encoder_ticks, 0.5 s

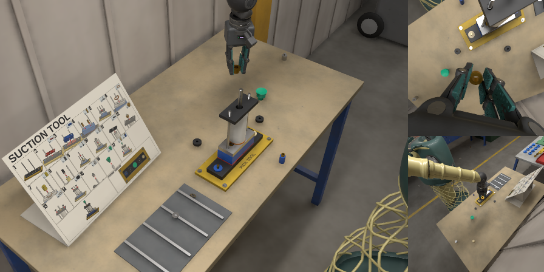R joints 151 45 15 117 -60 -56 -68, 637 -372 246, 1 0 -100, 97 23 1, 25. Torso joints 630. Base. Camera 652 798 1058, 5 -72 -69, -100 -8 1
3768,2556,2216,3377,1361,1413,1277,25,630,0,0,2048

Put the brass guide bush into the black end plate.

3772,2529,2320,3410,1393,1364,1133,0,630,0,0,2048
